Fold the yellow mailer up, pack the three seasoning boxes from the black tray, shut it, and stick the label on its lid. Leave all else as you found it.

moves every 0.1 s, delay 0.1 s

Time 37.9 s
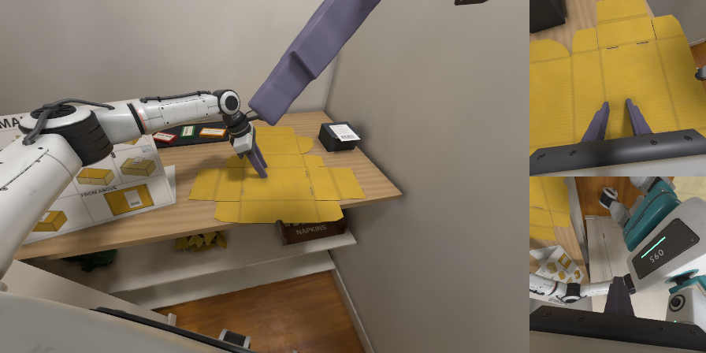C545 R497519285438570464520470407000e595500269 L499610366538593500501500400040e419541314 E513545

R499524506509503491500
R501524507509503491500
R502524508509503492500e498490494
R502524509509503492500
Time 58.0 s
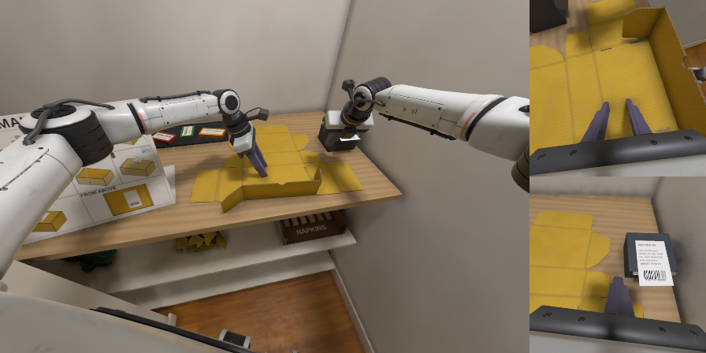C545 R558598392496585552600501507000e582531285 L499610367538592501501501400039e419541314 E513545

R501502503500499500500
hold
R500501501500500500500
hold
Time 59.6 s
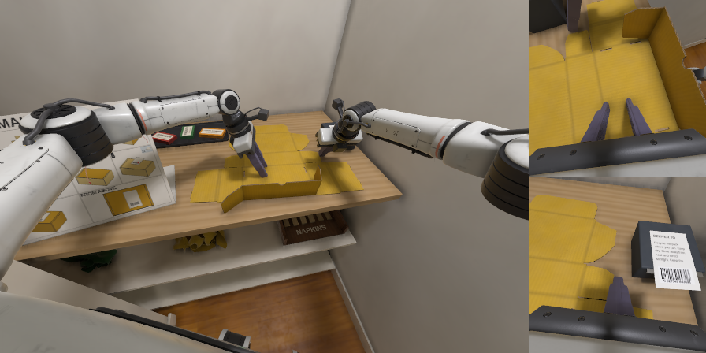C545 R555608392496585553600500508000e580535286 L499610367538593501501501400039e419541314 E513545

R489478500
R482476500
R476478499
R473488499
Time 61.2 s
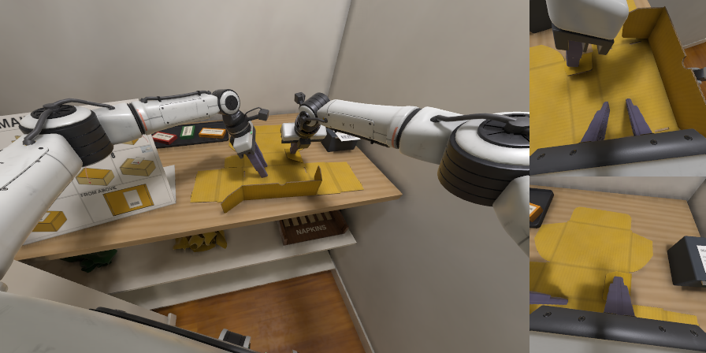C545 R525607390495585553600500509000e563534290 L499610367538592501501501400039e419541314 E513545

R499507501
R499507501
R500505502
R505492502
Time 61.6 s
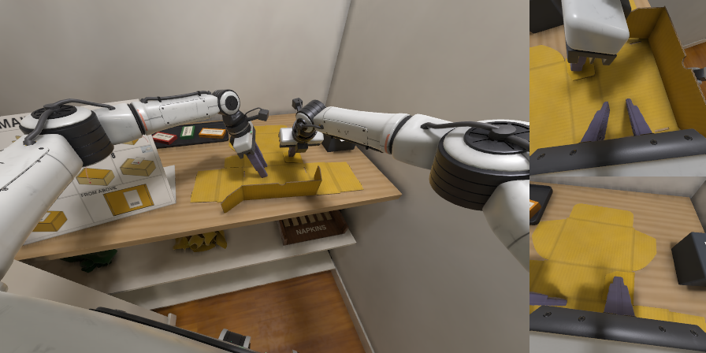C545 R525608390495584553600500509000e563535290 L499610367538592501501501400039e419541314 E513545

R511476502e510483498
R521470503e515479497
R528474503
R535475504
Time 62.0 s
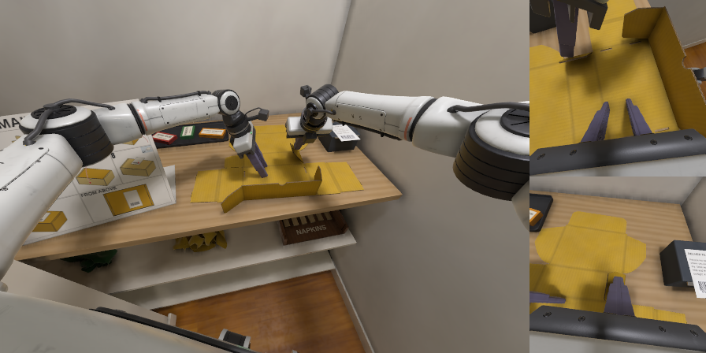C545 R533597390495585553600500509000e569528288 L499610367538592501501501400039e419541314 E513545

R535475504
R522485503
R508496502
hold
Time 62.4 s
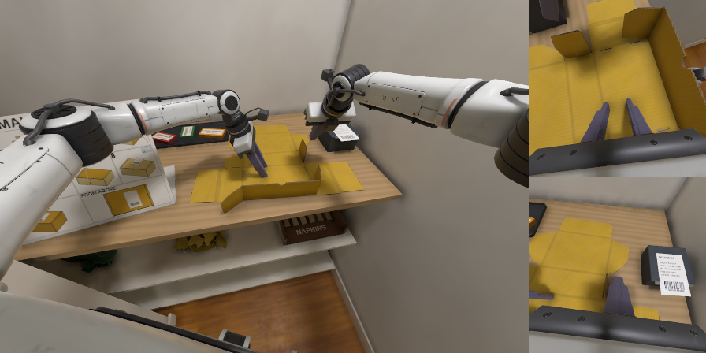C545 R543590391495585553600500509000e575525287 L499610367538592501501501400039e419541314 E513545

hold
hold
hold
R507500497498507501540 L500496497
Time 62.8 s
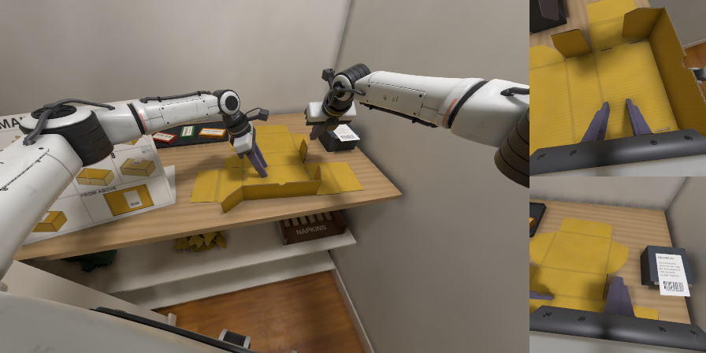C545 R543590391495585553600500509000e575525287 L499610367538592501501501400039e419541314 E513545

R514498494497515503540 L500480497
R517497492496517504540 L501464500
R517496490496517504540 L500460500
R517497491496517504500 L500462500e500481499
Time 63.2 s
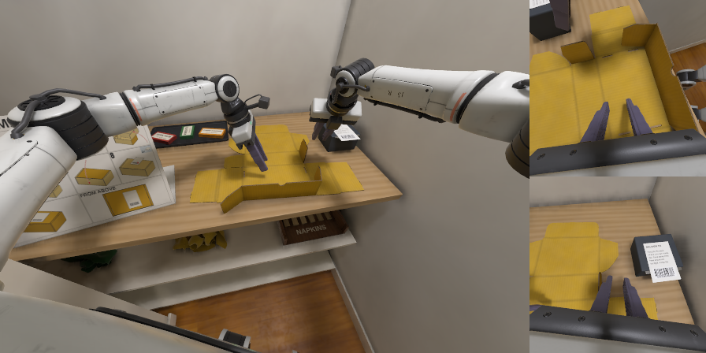C545 R550588387503587549599505484044e576522286 L499597366537593500501500400040e419535314 E513545

R516498492496517504500 L498466499e497481497
R511498492497516504500 L486479491
R505498491498516504500 L474493485
R502498491498516504500 L480500489
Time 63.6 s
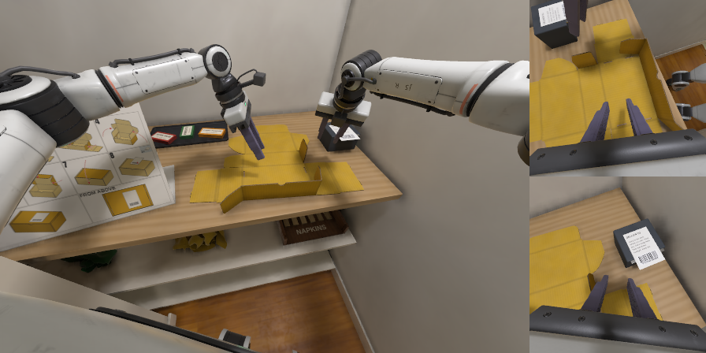C545 R554587384509590543591511460044e576520285 L493588362537593500501500400040e412530311 E513545

R502499492498515505500
R503500492498515505500
R503500491498516505500
R501498491499515504500
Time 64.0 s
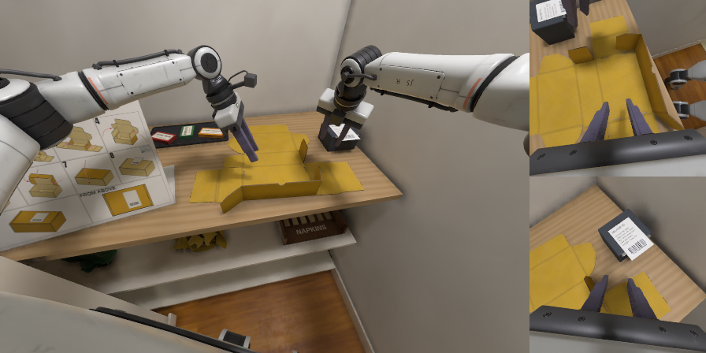C545 R555587380512592538577516439044e576518285 L491588361537593500501500400040e410530311 E513545

R502498492498515504500
R503499492498516505500
R502500491498516505500
R503499491498515505500
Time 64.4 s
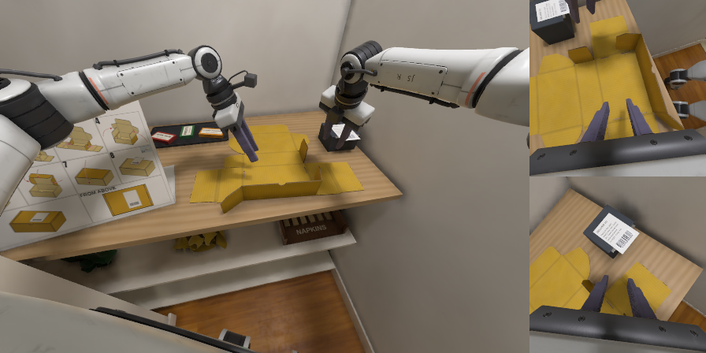C545 R557586376514594533559519421044e576517285 L491588361537593500501500400040e410530311 E513545

R502499492499515505500
R499500492499516504500
R494501491499516505500
R492501491499516505500e495495500
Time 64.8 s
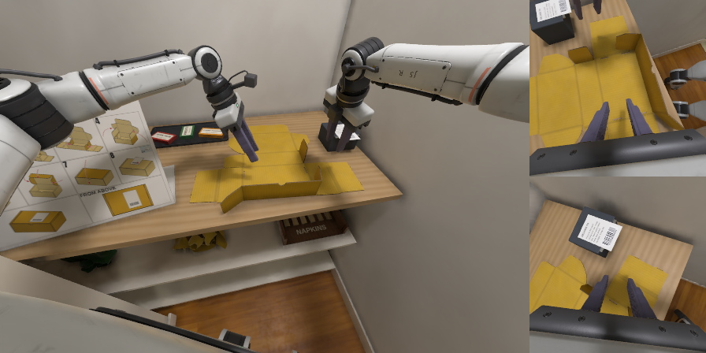C545 R556586372514595528537521409044e575516284 L491588361537593500501500400040e410530311 E513545

R493501491499516505500
R493500492499516505500
R493501492499516505500
R493501492499516505500
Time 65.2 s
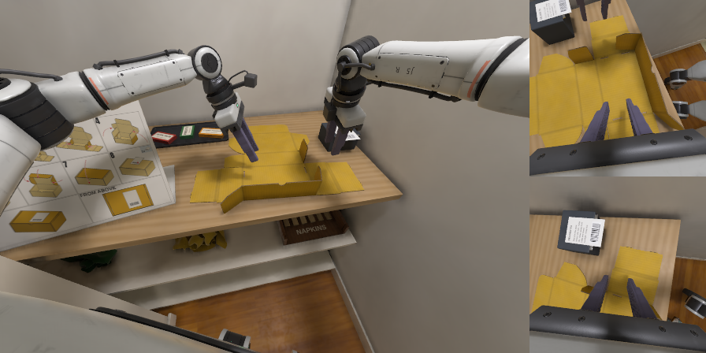C545 R553586369513596523511522403044e574515284 L491588361537593500501500400040e410530311 E513545

R493501491499516505500
R492501491499516505500
R492501492499516505500
R491501492499516505500
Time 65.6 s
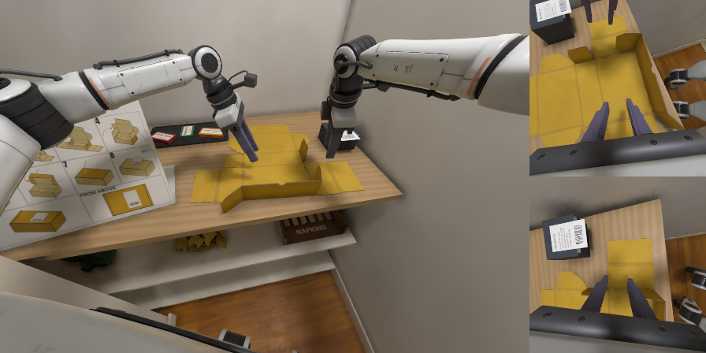C545 R549586365511598519485520403044e573514284 L491588361537593500501500400040e410530311 E513545

R489502491499516505500
R488502491498517505500
R489501491498517504500
R489502492499516504500
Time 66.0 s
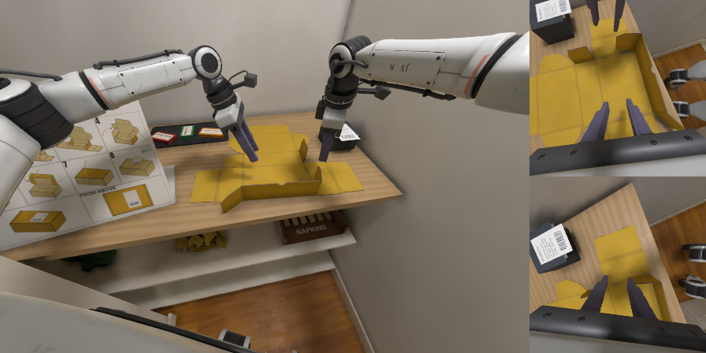C545 R544587361508599514459516410044e572514284 L491588361537593500501500400040e410530311 E513545

R489502492499516505500
R488501491498517505500
R488501491498517505500
R489501492498516504500
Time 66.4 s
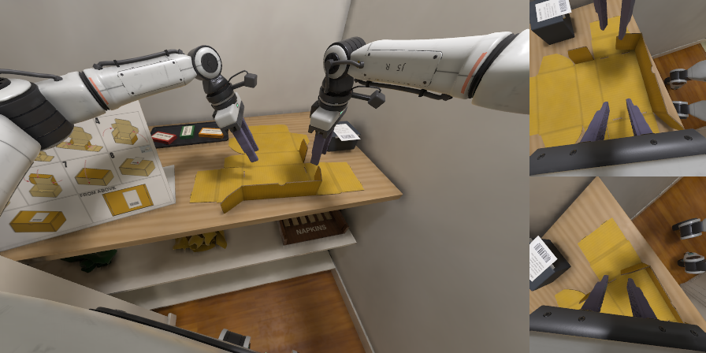C545 R539588357504599510437511423044e572513284 L491588361537593500501500400040e410530311 E513545

R490501492498516504500
R489501492498516504500
R488501492498516504500
R488501492498515504500
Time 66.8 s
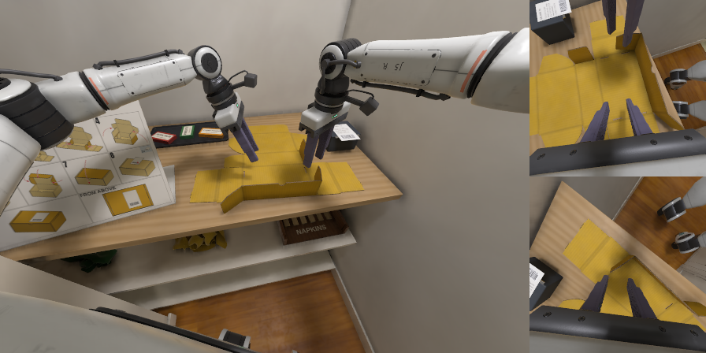C545 R534588353500600507419504442044e572513284 L491588361537593500501500400040e410530311 E513545

R489501492498515504500e498496500
R489501492497516504500
R488501492497516504500
R489501493497516503500
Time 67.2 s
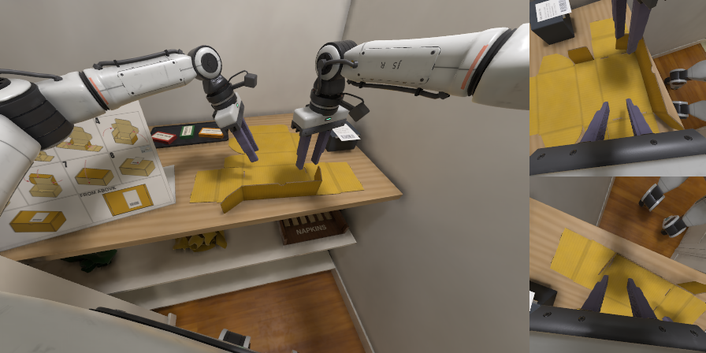C545 R529589350495600503407497463044e571512284 L491588361537593500501500400040e410530311 E513545

R491500493497517503500
R491499493497517503500
R491499493496516503500
R491500493496516503500
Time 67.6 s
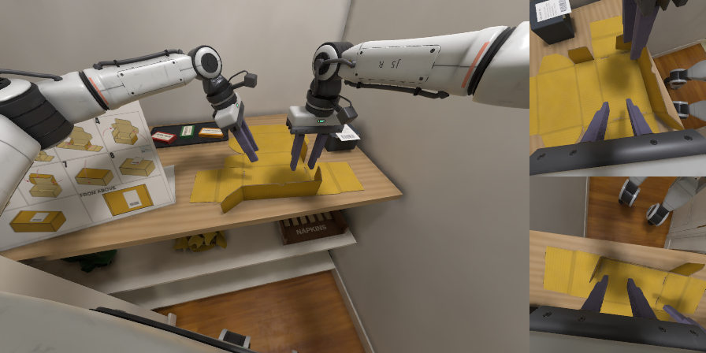C545 R525588347492600500401492488044e570511284 L491588361537593500501500400040e410530311 E513545

R490500493496517503500
R491499493497517503500
R491499493497517503500
R491500494496517503500
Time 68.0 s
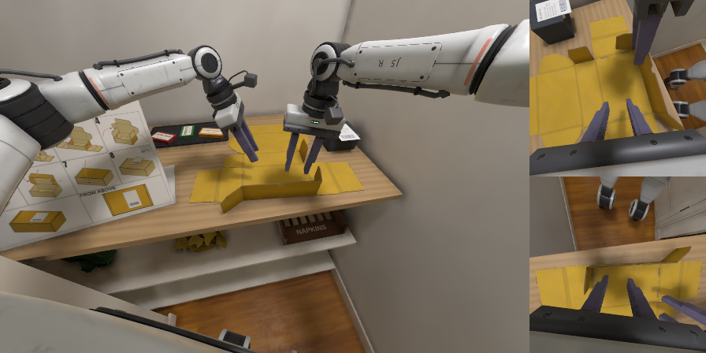C545 R521588344487599498402487515044e571510283 L491588361537593500501500400040e410530311 E513545

R491500494496516504500
R495499496496516503500
R500498498496516502500
R502499499496516502500
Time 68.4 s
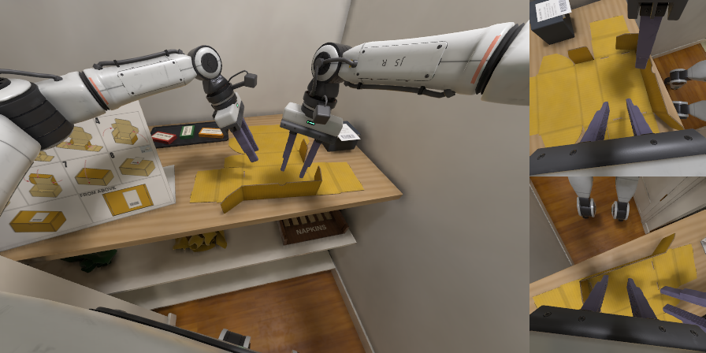C545 R519588342482598496410485540044e572510283 L491588361537593500501500400040e410530311 E513545

R502499499496516502500e502496498
R502498499496516501500
R501498499496516501500
R502499498495516502500
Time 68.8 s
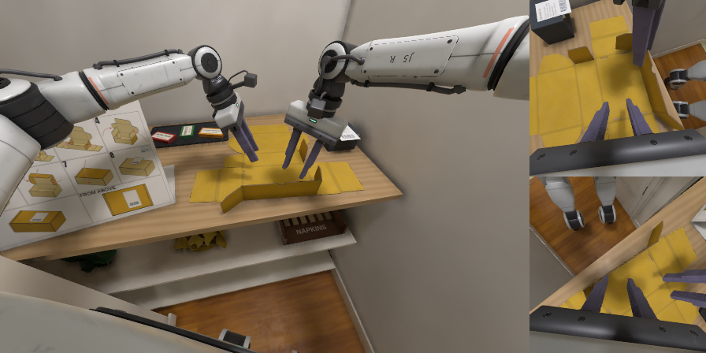C545 R519587342478597495423486563044e573508282 L491588361537593500501500400040e410530311 E513545

R503499499495516502500
R502498499496517502500
R502498499496516502500
R502498499496516502500
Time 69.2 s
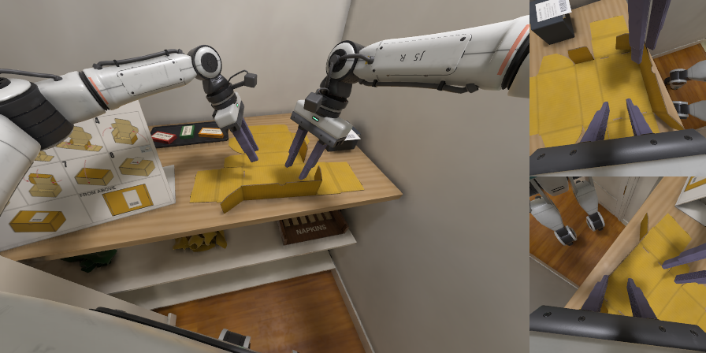C545 R520586341473596494442489581044e576508281 L491588361537593500501500400040e410530311 E513545

R502498499496516501500
R502498499496516501500
R501499499495516502500
R501499499495516502500
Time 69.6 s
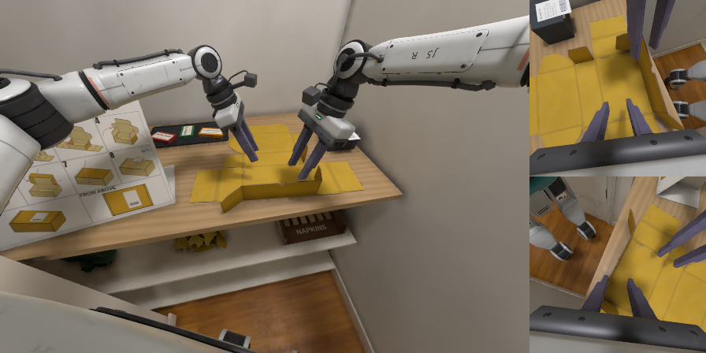C545 R521585341470595495464494593044e578506280 L491588361537593500501500400040e410530311 E513545

R502499499496516502500
R502498499496516501500
R502498499496514501500
R500499499498509501500
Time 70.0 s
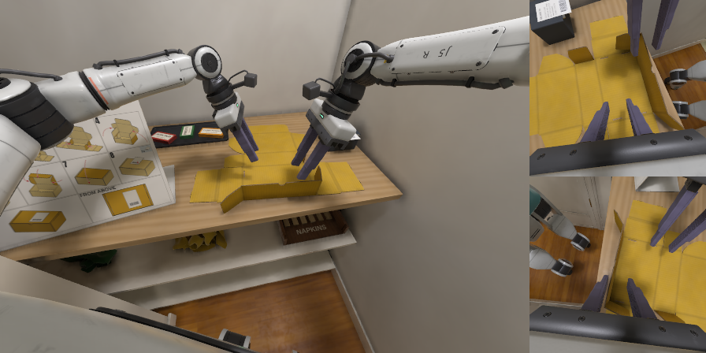C545 R522585340467594497488499599044e580504278 L491588361537593500501500400040e410530311 E513545

hold
hold
R501500501500500500500
hold
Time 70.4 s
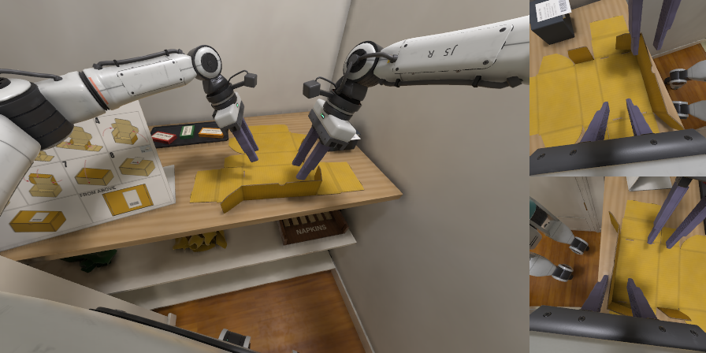C545 R522585340466594497491499600044e581504278 L491588361537593500501500400040e410530311 E513545

R500500500
hold
hold
R500499499
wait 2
R500500500
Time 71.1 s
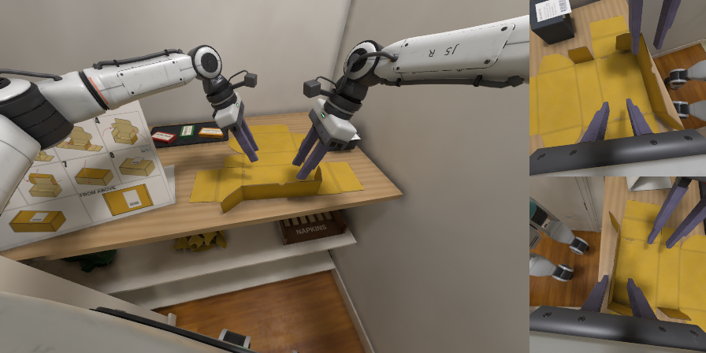C545 R522585340466594497491500600044e581504278 L491588361537593500501500400040e410530311 E513545

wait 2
R500514500
R500528499
R499534499
R499530500e504517506
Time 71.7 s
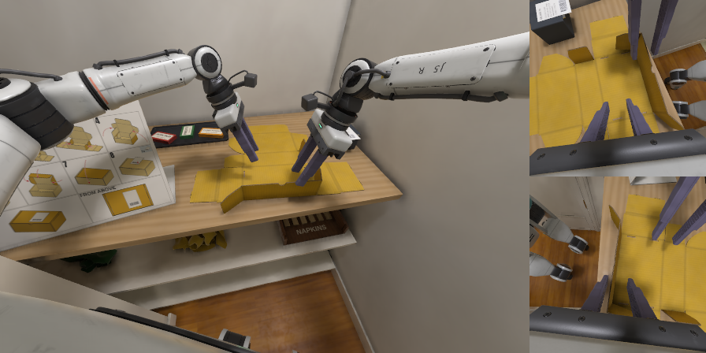C545 R522594339466594497491500600044e581508280 L491588361537593500501500400040e410530311 E513545

R500518499e504513504
R500505500
R500500500
R500499500500501500460
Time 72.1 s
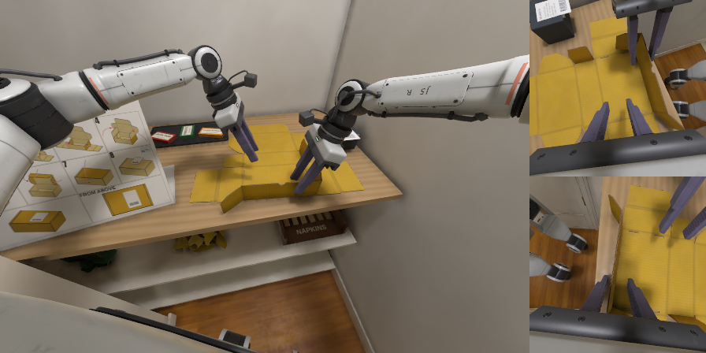C545 R522599339466594497491500600044e582511281 L491588361537593500501500400040e410530311 E513545

R500500500500501500460
R500500500500500500460
hold
hold
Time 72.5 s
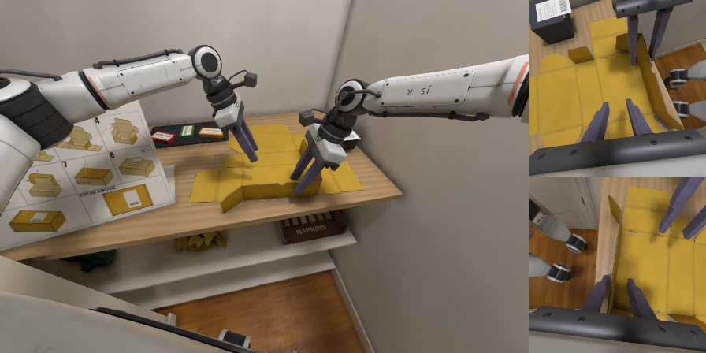C545 R522599339466594497491500600029e582511281 L491588361537593500501500400040e410530311 E513545

R500500500500500500471
hold
hold
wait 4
R490500513500505500500
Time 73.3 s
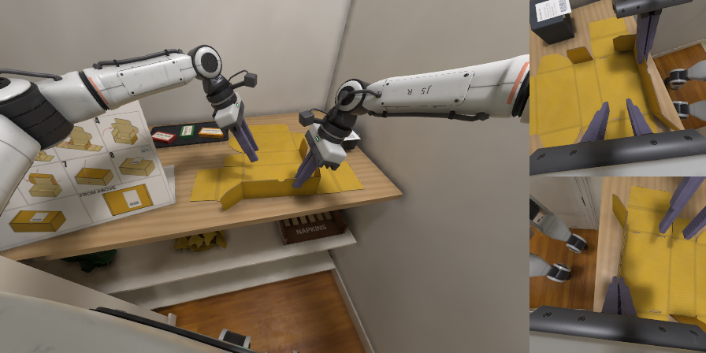C545 R522599339466594497491500600002e582511281 L491588361537593500501500400040e410530311 E513545

R481499525500510500500
R477499529500511500500
R479500527500510500537
R487500516501506500500
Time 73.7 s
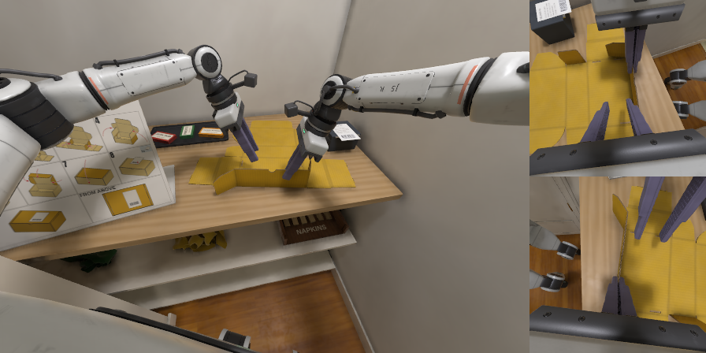C545 R513599351466594502507501600002e570516286 L491588361537593500501500400040e410530311 E513545

R496501505
hold
hold
hold
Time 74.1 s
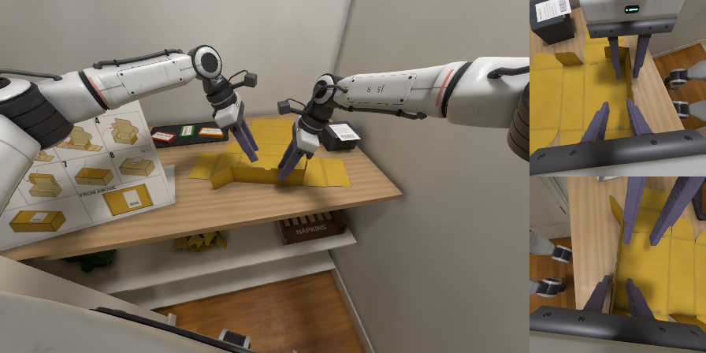C545 R512599352466594503508500600039e569516286 L491588361537593500501500400040e410530311 E513545

hold
hold
R500486500 L484500488504501506460
R500472500 L467501477508502513500
R500466499 L461500473510502515500e472485484
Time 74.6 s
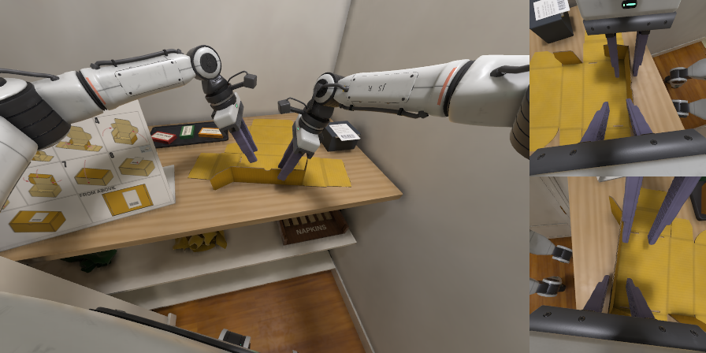C545 R512595352466594503508499600039e569513285 L486588357531595504499504400040e404528307 E513545

R500469500500499500540 L462500474510502515500
R500482503502493499540 L462500474509502516500
R500495503504486498540 L465500476508501515500
R500501504506484497540 L478500486504501509500
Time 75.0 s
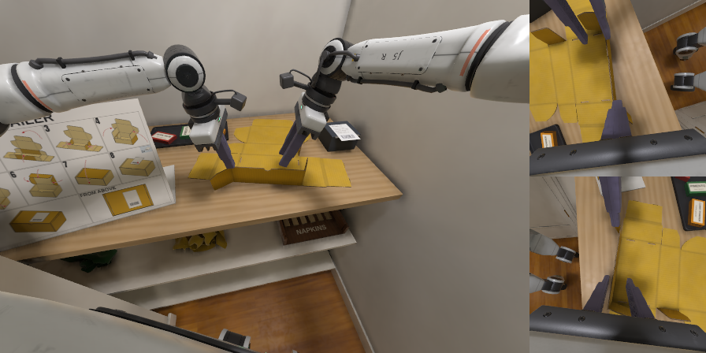C545 R512584353467594503500497600040e567511284 L470588346509598519494519402000e394524301 E513545

R501501505506484497534
R501501504506484497500 L499500499499500501500
R501501504506485497500
R500500504506485497500
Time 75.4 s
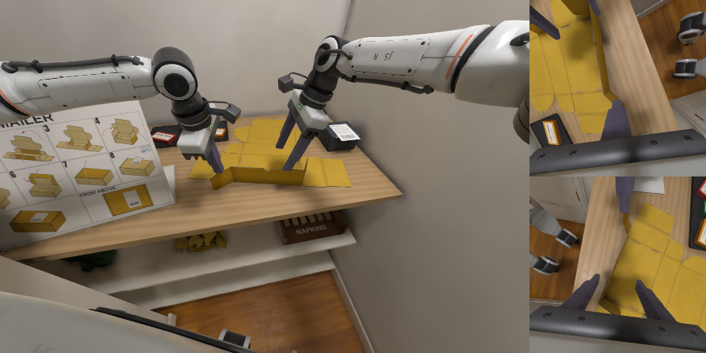C545 R512585354471595504476488596084e565512285 L466588343504598521493521402000e394523300 E513545

R500500505506484497500
R501500505506484497500
R501500505506484497500
R500500504506484497500
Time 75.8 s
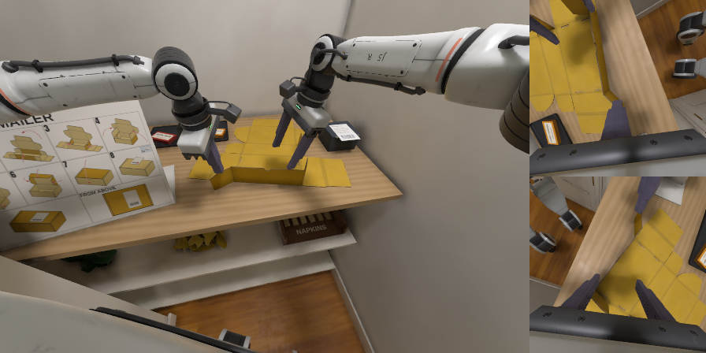C545 R513585357474596506452482586084e564514286 L466588343504598520493521402000e394523300 E513545

R500501504506485497500
R500500505506485497500
R501500505506484497500
R501500505506484497500
